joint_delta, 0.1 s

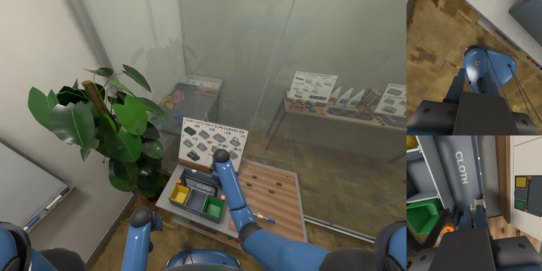R joints -18 14 101 -1 -112 -52, 496 -82 203, 5 0 -100, 94 -34 4, 10. L joints 6 -29 129 0 -97 0, 268 234 132, 5 0 -100, 10 -100 0, 36. Torso joints 757. Base. Camera 112 0 936, 71 0 -71, 0 -100 0

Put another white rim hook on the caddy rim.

R471577393504515534490 L500499501500500500500 B500500500
